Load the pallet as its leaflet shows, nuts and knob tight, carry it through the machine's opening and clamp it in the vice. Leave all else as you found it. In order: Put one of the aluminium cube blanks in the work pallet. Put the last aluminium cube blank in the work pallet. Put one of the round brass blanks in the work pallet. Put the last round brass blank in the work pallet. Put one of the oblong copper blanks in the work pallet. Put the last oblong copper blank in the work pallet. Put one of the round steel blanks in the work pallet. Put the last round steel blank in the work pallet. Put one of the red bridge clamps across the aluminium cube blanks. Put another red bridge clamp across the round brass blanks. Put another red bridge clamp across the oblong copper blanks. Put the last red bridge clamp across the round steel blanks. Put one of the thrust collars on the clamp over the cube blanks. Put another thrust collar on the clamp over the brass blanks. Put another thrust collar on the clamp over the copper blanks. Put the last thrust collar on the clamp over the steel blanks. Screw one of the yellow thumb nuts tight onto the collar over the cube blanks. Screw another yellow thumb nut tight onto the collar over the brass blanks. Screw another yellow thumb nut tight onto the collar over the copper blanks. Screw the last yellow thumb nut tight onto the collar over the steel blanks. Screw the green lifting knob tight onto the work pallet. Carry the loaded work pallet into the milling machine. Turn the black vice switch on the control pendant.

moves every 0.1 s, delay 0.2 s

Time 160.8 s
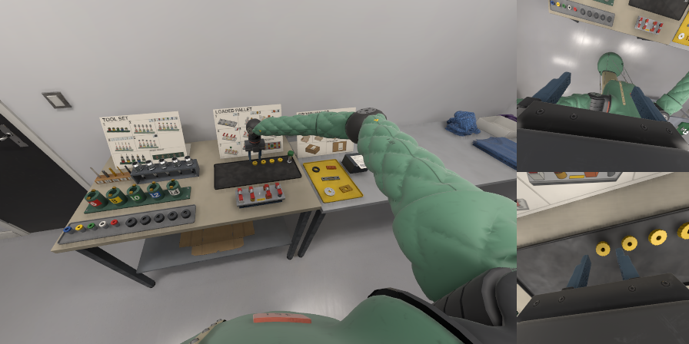C545 R494674447500600500598500519047e587574373 L420471305500600500598500518110e333471231 E490545

hold
hold
hold
R501509499
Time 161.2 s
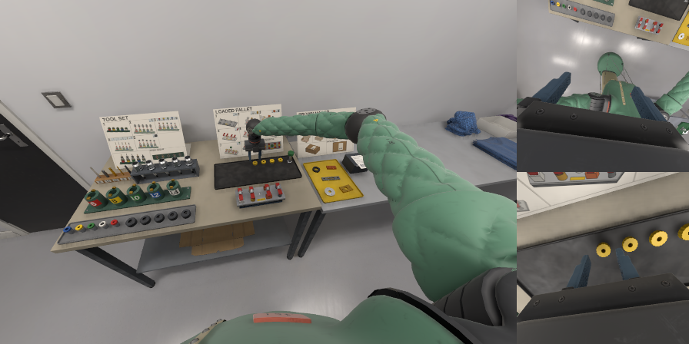C545 R494675447500600500598500519047e588574372 L420471305500600500598500518110e334471231 E490545

R501519499
R501522498
R501516500
R501508499
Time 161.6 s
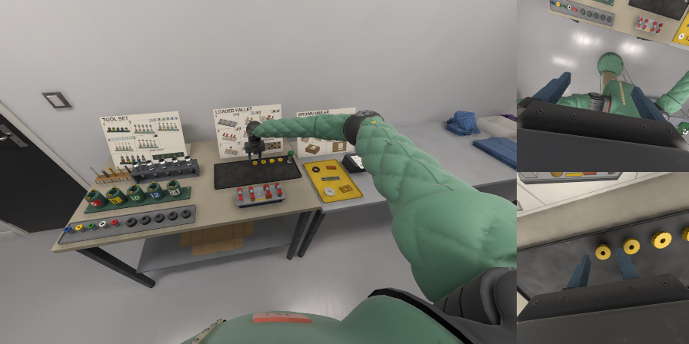C545 R494680447500600500598500519047e586578372 L420471305500600500598500518110e333471231 E490545

hold
R502498499
R502498499500500500460
R501499499500500500460
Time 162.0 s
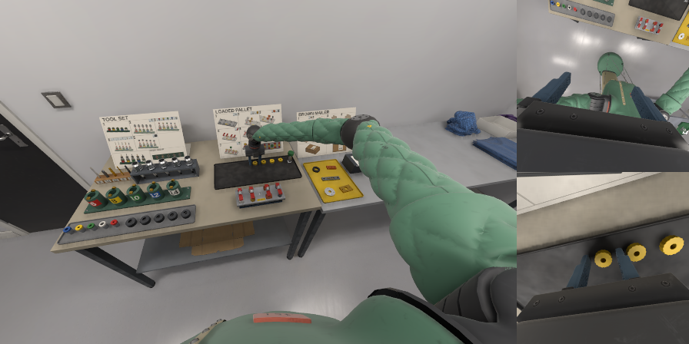C545 R494684447500600500598500519047e585579372 L420471305500600500598500518110e334471231 E490545

R500499499500500500460
R501499499500500500471
hold
hold
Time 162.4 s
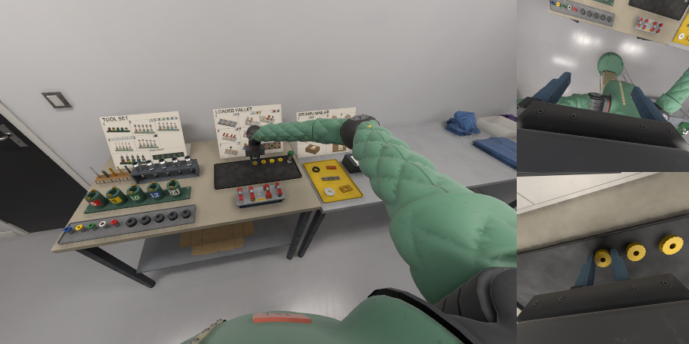C545 R494684447500600500598500519028e585580372 L420471305500600500598500518110e333471231 E490545

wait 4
R502499499
hold
hold
hold
R501489499
R501480495
